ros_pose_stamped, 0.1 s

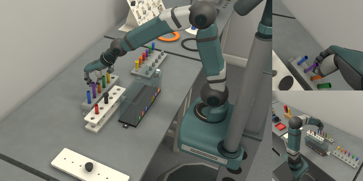R 575 105 117, 4 1 -100, 98 17 4, 8, tips 15 34 124, 21 59 125, 4 54 125. Base. Camera -54 1016 938, 33 -72 -62, -90 -43 2
pose: {position: {x: 0.5752, y: 0.1051, z: 0.1168}, orientation: {x: 0.643, y: 0.765, z: 0.014, w: 0.012}}
gripper: {position: 0.0078}
thumb: {thumb_x: 0.0151, thumb_y: 0.0340, thumb_z: 0.1240}
index: {index_x: 0.0214, index_y: 0.0593, index_z: 0.1252}
middle: {middle_x: 0.0043, middle_y: 0.0543, middle_z: 0.1248}
base: {forward: 0.0000, left: 0.0000, turn_left: 0.000}

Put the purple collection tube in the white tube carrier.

pose: {position: {x: 0.5710, y: 0.1027, z: 0.1638}, orientation: {x: 0.643, y: 0.766, z: 0.014, w: 0.011}}
gripper: {position: 0.0000}
thumb: {thumb_x: 0.0159, thumb_y: 0.0404, thumb_z: 0.1231}
index: {index_x: 0.0212, index_y: 0.0537, index_z: 0.1241}
middle: {middle_x: 0.0046, middle_y: 0.0538, middle_z: 0.1245}
